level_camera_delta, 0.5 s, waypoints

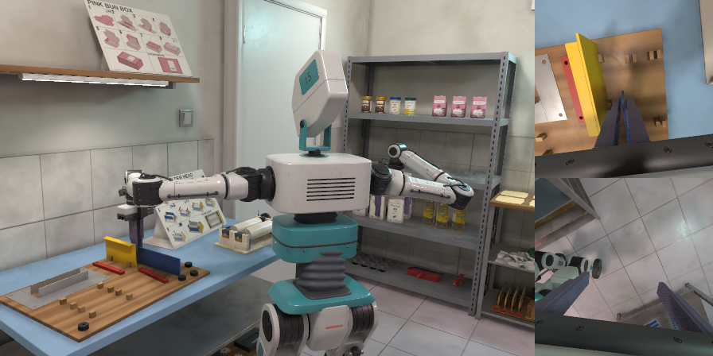R 534 463 1733, 0 100 0, 95 0 32, 128. L -464 563 1506, 0 100 -1, 53 0 85, 13. Base. Camera 635, 1 19 98, 100 -3 0

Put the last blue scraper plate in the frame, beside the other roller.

R500500500 L500500500501500501487 B500500500
